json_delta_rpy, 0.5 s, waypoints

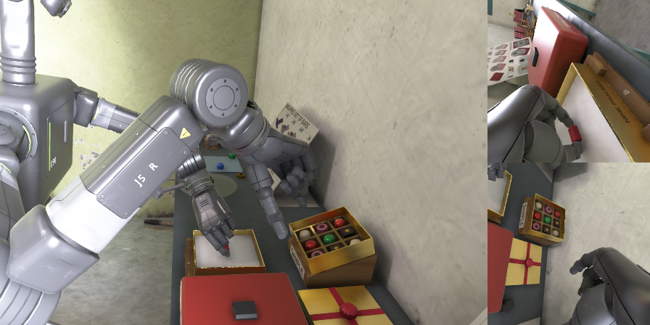R 526 -408 295, 43 -29 -85, 56 83 0, 58, tips 15 -3 124, 15 96 125, 6 44 75, -10 40 66, -21 39 60. L 477 -132 52, 53 0 -85, 2 100 1, 12, tips 15 -29 125, 15 -66 126, 7 -45 62, -10 -43 56, -22 -42 51. Base. Camera 362 -855 542, 18 92 -35, 98 -16 8

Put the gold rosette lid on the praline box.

{"right": {"position": {"x": 75.7, "y": 37.7, "z": -88.8}, "rotation": {"roll": -0.1, "pitch": -0.1, "yaw": 0.0}, "grip": 0.33, "thumb": {"thumb_x": -0.1, "thumb_y": 17.5, "thumb_z": 0.2}, "index": {"index_x": 0.2, "index_y": -16.9, "index_z": 0.2}, "middle": {"middle_x": -0.1, "middle_y": -0.7, "middle_z": 0.3}, "ring": {"ring_x": -0.1, "ring_y": 0.1, "ring_z": -0.2}, "little": {"little_x": -0.6, "little_y": 0.2, "little_z": 0.6}}, "left": {"position": {"x": 0.3, "y": -0.3, "z": 6.0}, "grip": 0.19, "thumb": {"thumb_x": 0.0, "thumb_y": 4.8, "thumb_z": 0.0}, "index": {"index_x": 0.1, "index_y": -4.6, "index_z": 0.0}, "middle": {"middle_x": 0.0, "middle_y": 1.5, "middle_z": 5.5}, "ring": {"ring_x": 0.0, "ring_y": 1.5, "ring_z": 4.0}, "little": {"little_x": 0.5, "little_y": 2.0, "little_z": 2.0}}, "base": {"forward": 0.0, "left": -0.1, "turn_left": 0.0}}
